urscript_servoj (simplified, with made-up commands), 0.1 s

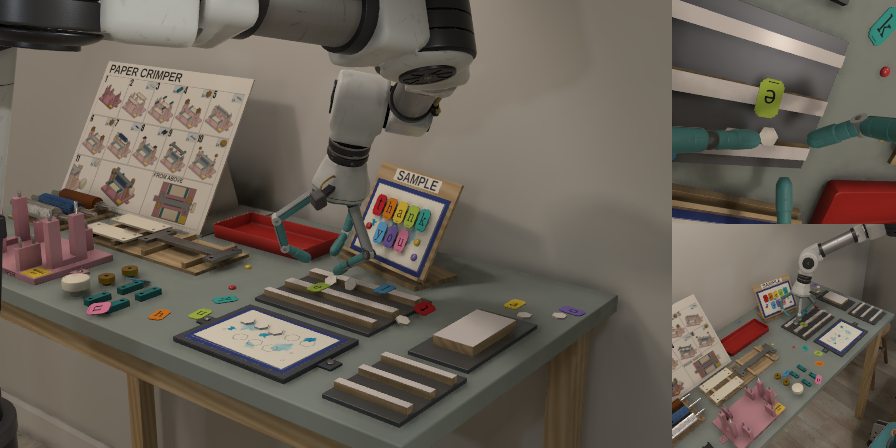R joints 83 13 -112 59 -73 52 141, 628 82 20, 6 29 -95, 19 93 30, 46, tips 0 -29 167, 25 14 167, -25 15 167. Torso joints 453. Base. Camera -344 -830 510, 71 64 -29, 67 -74 0
servoj([1.4400, 0.2310, -1.9493, 1.0247, -1.2699, 0.9033, 2.4682])
rq_move(188)
set_thumb([0.000, -0.029, 0.167])
set_index([0.025, 0.014, 0.167])
set_middle([-0.025, 0.015, 0.167])
set_torso([0.453])
set_base([0.000, 0.000, 0.0000])

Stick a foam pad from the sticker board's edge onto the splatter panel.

servoj([1.4370, 0.2303, -1.9481, 1.0202, -1.2681, 0.9033, 2.4637])
rq_move(189)
